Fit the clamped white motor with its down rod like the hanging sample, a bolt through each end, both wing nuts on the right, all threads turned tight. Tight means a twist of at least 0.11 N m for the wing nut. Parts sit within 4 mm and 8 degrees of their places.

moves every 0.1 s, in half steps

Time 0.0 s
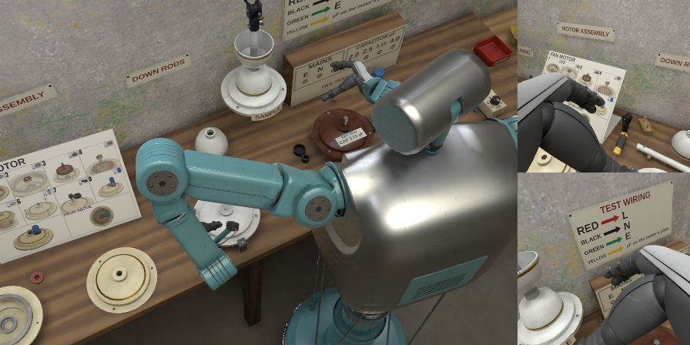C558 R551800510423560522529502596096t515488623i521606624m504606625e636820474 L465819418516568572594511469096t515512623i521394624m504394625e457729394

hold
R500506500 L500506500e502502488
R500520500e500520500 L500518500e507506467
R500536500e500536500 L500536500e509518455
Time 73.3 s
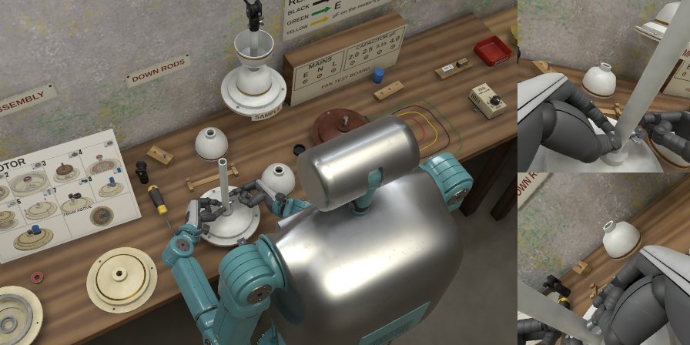C558 R485874464403520488493523597000t521544580i516556627m506544575e599850419 L476875455576548544550499414000t516462624i516444625m507455563e484848349

Ri501495499
Ri501494498
Ri501495499
Ri501495498
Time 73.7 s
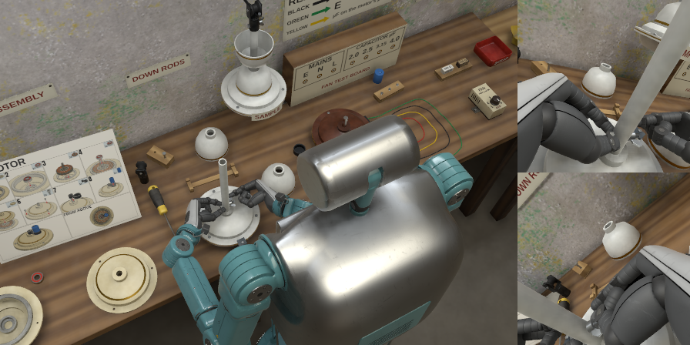C558 R485874464403520488493523597000t521544580i517551625m506544575e599850418 L476875455576548544550499414000t514462624i517444625m507455563e485848350

hold
Lt505471486
Ri500496499
hold
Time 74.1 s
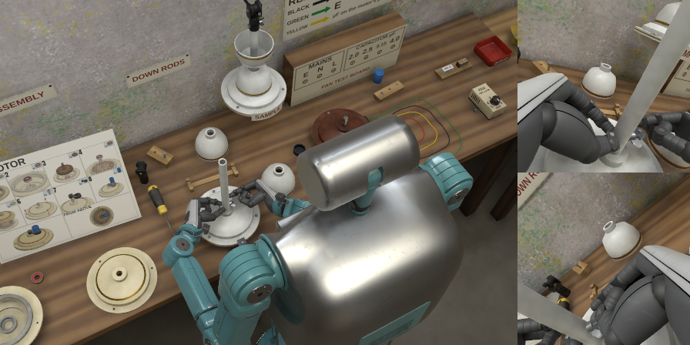C558 R485874464403520488493523597000t521544580i517550625m506544575e599850419 L476875456576548544550500414000t514462624i517444625m507455563e485848350

hold
Ri501495498
R504498502 Lt504477491i504523489
R519494512i501495498 Lt501492498i501508497
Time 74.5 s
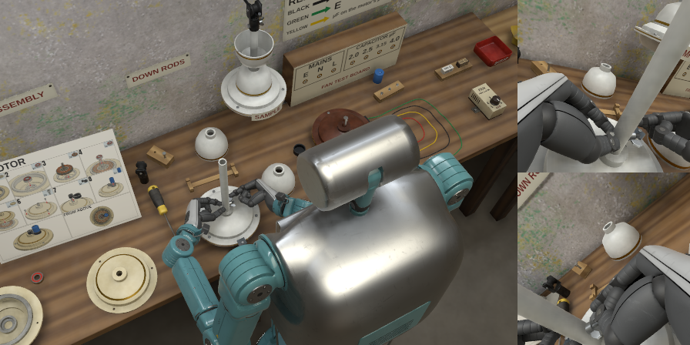C558 R486874465403520488493523597000t521544580i517548624m506544575e600850419 L476875455576548544550499414000t514463624i516444625m507455563e485848350

R539486525i501495498 Lt500501500i500499500
R557474529
R560466527i500500501 L500500500t499502500i500499500
R539474516 Li500499500
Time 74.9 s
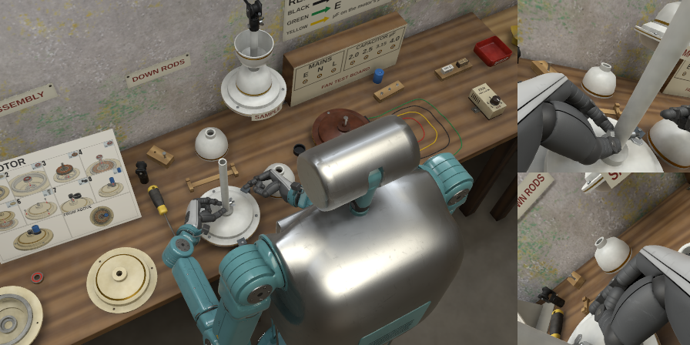C558 R497868470403520488493523597000t521544580i518545624m506544575e611849425 L476875455576548544550499414002t514465624i516441625m507455563e484848349

R515490506i499503501 L498500499t500507500i500495500m500500502
L489496494t500511500i499488500m500499504
Ri500502501 L477494488t501509500m500501505
L463490481i499495500m500502507
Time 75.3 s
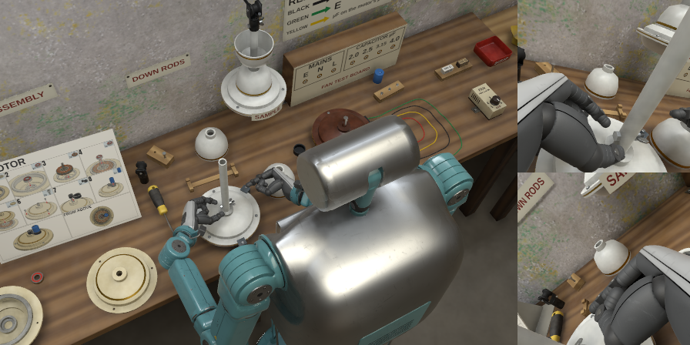C558 R498868470403520488493523597000t521544580i518546624m506544575e613849426 L473874454576548544550499414017t514475625i516430625m507455567e483848349

L453488478m500502507
L456488480
Ri499501500 L470490484
L484494492m500500501
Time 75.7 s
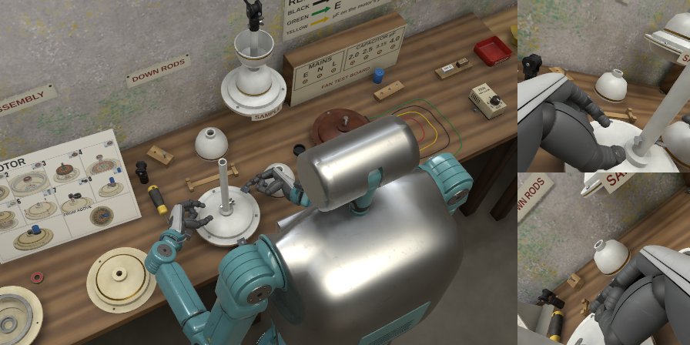C558 R498868470403520488493523597000t521544580i517547624m506544575e613849426 L465872450576548544550499414016t515475624i515431625m507457573e478846347

hold
hold
Ri500499500
Ri500500501
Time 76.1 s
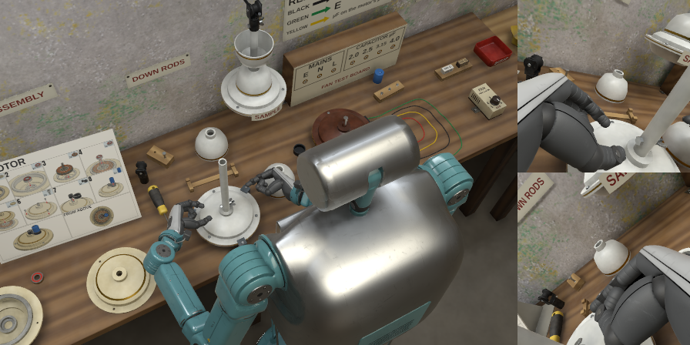C558 R498868470403520488493523597000t521544580i517548625m506544575e613849426 L465872450576548544550499414016t515475624i515431625m507457574e478846346

Ri500499500
Rt500501505i499505501
Rt499496523i498523504
Rt497475540i497541503
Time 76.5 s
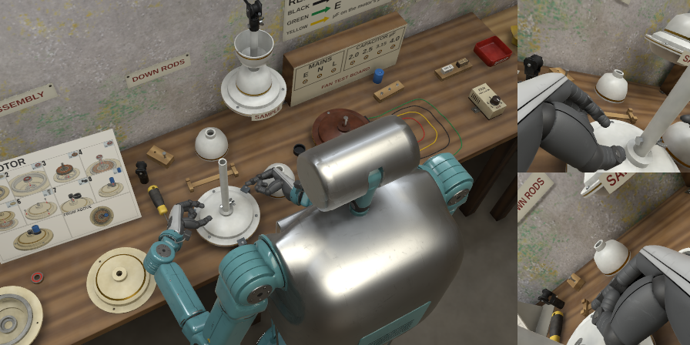C558 R498868470403520488493523597000t520543594i516558627m506544575e613849426 L465872450576548544550499414016t515475624i515431625m507457574e478846346

Rt494451537i497550499
Rt496449520i500537497
Rt498468505i501524495
Rt500486499
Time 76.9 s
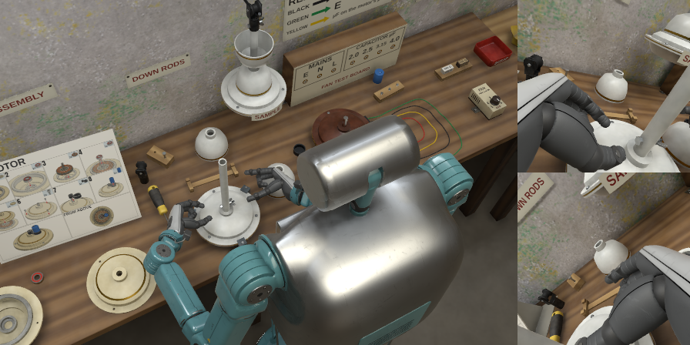C558 R498868470403520488493523597066t515491624i515602625m506544575e613849426 L465872450576548544550499414016t515475624i515431625m507457574e478846346

Rt500495499
hold
hold
hold
R512498508504500493500t500504501i500494501 L495500504501502507500t501505500i500495500
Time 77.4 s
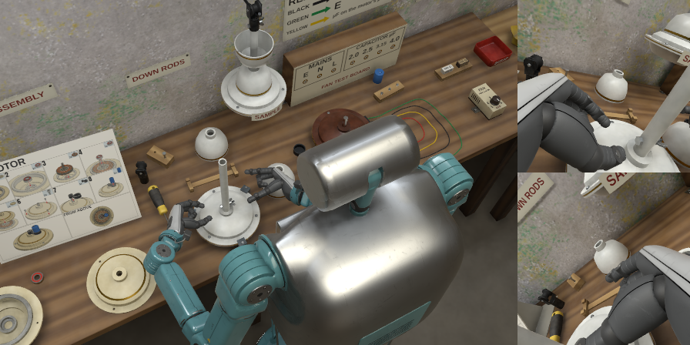C558 R498868470403521488493523597070t515488623i515603625m506544575e613849426 L465872450576549544550500414017t515476624i515431625m507457574e478846346

R527496518509502487500t500510501i500489501e525492526 L491498509500504518500t501507500i500494500
R546496533515506476500t500512501i500489500e538488535 L485492517500508531500t500506500
R561498543518508465500t500513500e546482542 L477488522499510540500i500497500
R573502551519508458500t500511500i500493499e548478550 L472488528500512547500
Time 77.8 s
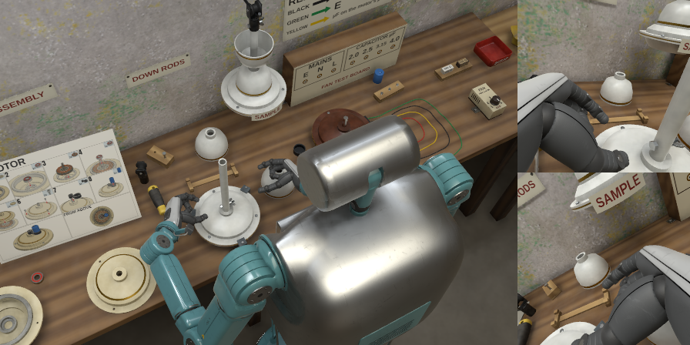C558 R508868478409541495501513599049t515503624i515590625m506544575e620847433 L461871453565566539544511411026t515482625i515425625m507457574e474845349

R577508556519506456500t500512500i500490500e548474552 L471488530500514552500
R576516553515504458500t500503500i500497500m500500499e546470551 L471488530501514555500
R570518548512500464500t500506500i500494500m500500497 L474488529500514556500
R554516535509498471500t500502500i500498500m500499500 L474490529501514555500
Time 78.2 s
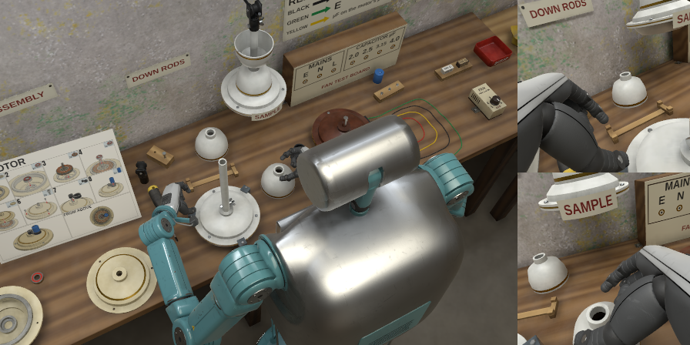C558 R524872489424565503504501600037t515511625i515582626m506544573e630841443 L454869459538586534527525407026t515482625i515424625m507457574e467843353

R535512523506498480500t500503500m500500501 L474490529501514555500
R517506511t500502500i500497500m500500501 L474490529501514555500
Rt500501500i500499500 L474492529499514554500
Rt500502500i500497500 L474492529499514554500
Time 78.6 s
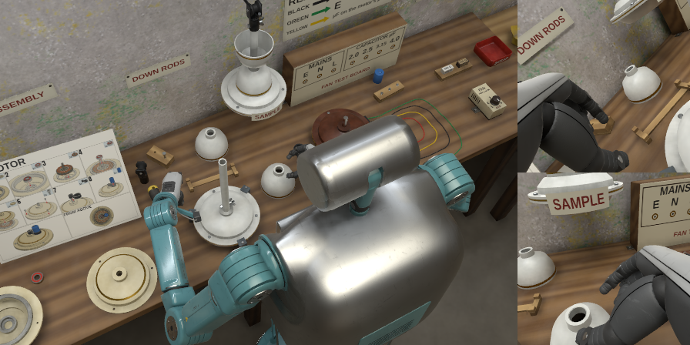C558 R528874491428569503504499600033t515513625i516579626m506544574e632838446 L447868465505595532505532405026t515482625i515424625m507457574e462841358

Rt500501500i500501500 L472492528501514555500
L473494526501514555500
L475496527499514554500
L474494529501514555500
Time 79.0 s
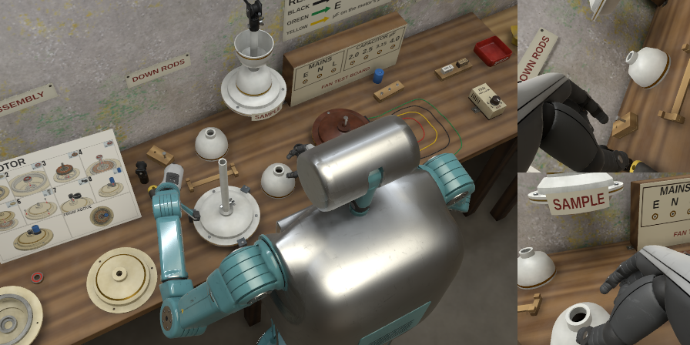C558 R528874491428569503504499600033t515514625i515580626m506544574e632838446 L440866471471590533483529406026t515482625i515424625m507457574e459840363

L475496527501514555500
L473498526501514555500
L473498526499514554500
L472498528499514554500e502500519
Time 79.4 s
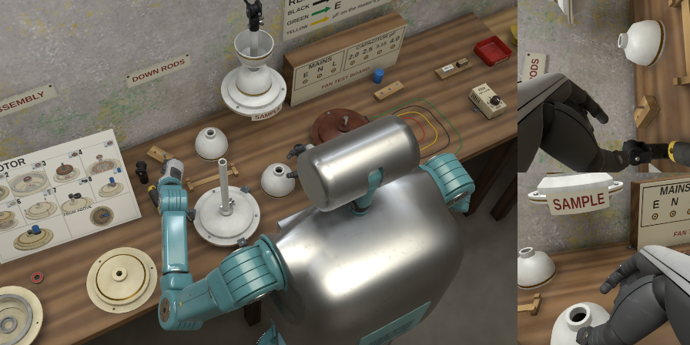C558 R528874491428569503504499600033t515514625i515580626m506544574e632838446 L433865477442572538463518409026t515482625i515424625m507457574e458839366

L472498528502514553500
L474498525501514550500
L476500521501512546500
L480500517499510536500
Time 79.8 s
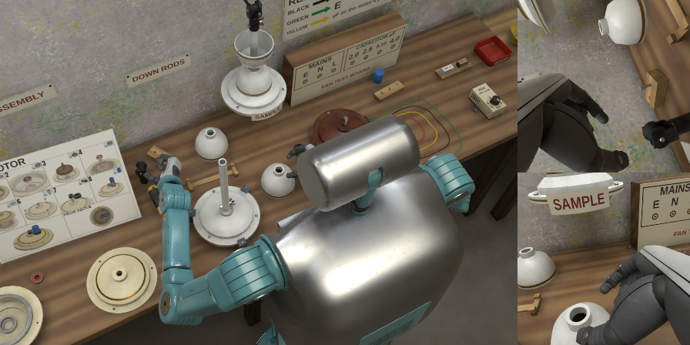C558 R528874491428569503504499600033t515514625i515580626m506544574e632838446 L427864483425548544451504413026t515482625i515424625m507457574e458839369

L487500511499506524500
L493500505501502512500
L499500502
L500500500500500500500
hold
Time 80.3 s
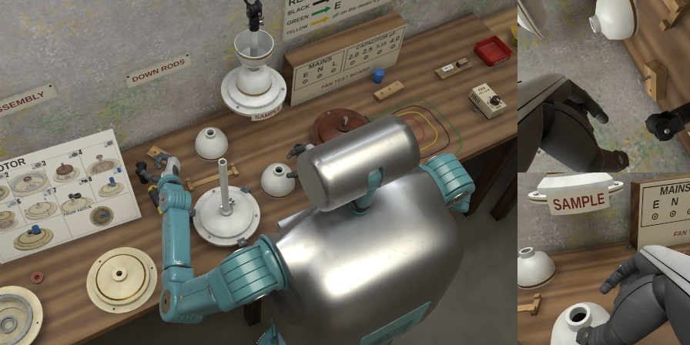C558 R528874491428569503504499600033t515514625i515580626m506544574e632838446 L425863484422542546449500414026t515482625i515424625m507457574e458839371

hold
R494506499
R485514499499500497500
R475522501
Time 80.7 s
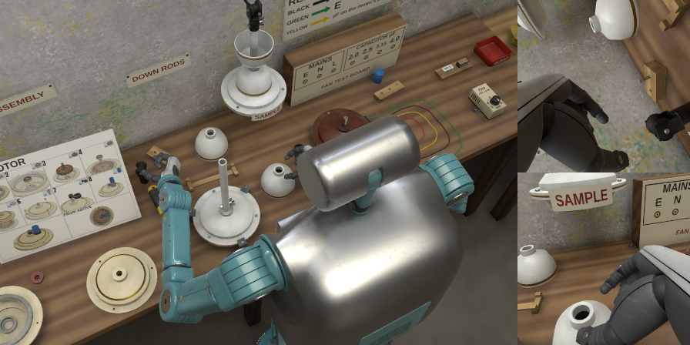C558 R526875491429570503504500600033t515514625i515580626m506544574e631839446 L425863484422542546449500414026t515482625i515424625m507457574e458839371

R470526500499502497500
R472522501499502497500
R479516501
R491510500
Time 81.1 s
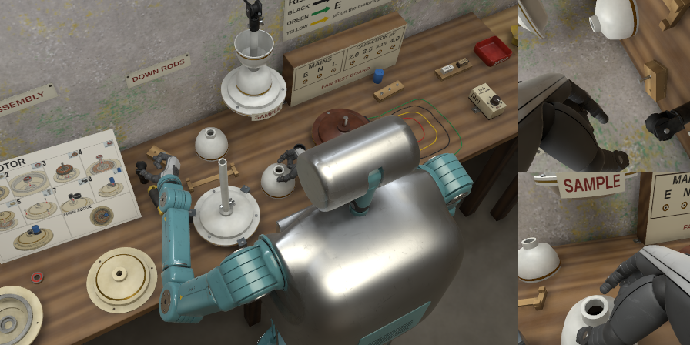C558 R521880491430571503505500600033t515514625i515580626m506544574e624842445 L425863484422542546449500414026t515482625i515424625m507457574e458839371

hold
R500500500
Rt500503500i500497500
Rt500505500i500495500
hold
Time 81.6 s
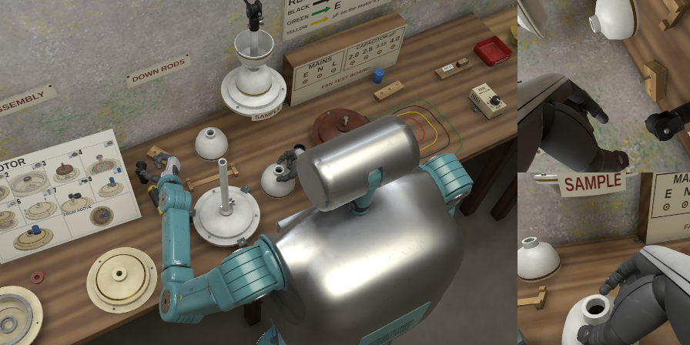C558 R521880491430571503505500600028t515517625i516577626m506544574e624842445 L425863484422542546449500414026t515482625i515424625m507457574e458839371

Rt500504500i500495500
Rt500504500i500495500
Rt500504500i500495500
Rt500504500i500495500
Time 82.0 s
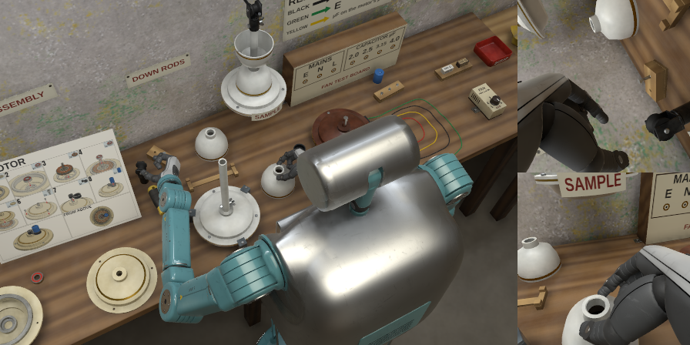C558 R521880491430571503505500600021t516521625i516571626m506543574e624842445 L425863484422542546449500414026t515482625i515424625m507457574e458839371

Rt500504500i500494500
Rt499505500i499494500
Rt499505500i499499500
Rt500506498i500494498
Rt501512497i502487496m500500497
Rt502516495i503481494
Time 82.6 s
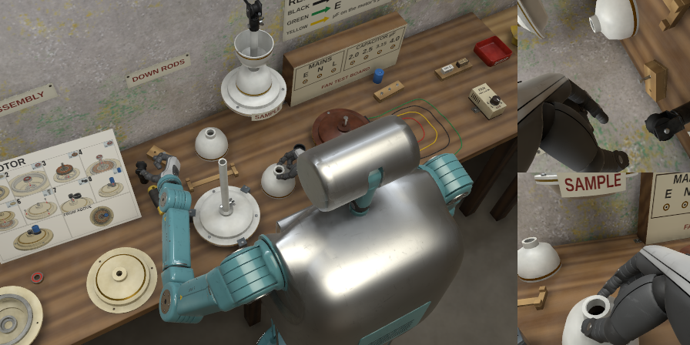C558 R521880491430571503505500600016t515524624i515568625m506544573e624842445 L425863484422542546449500414026t515482625i515424625m507457574e458839371

Ri503483495m500500497
Rt501517496i502483495m500500497
R500496500m500500497
R500492500m500500497
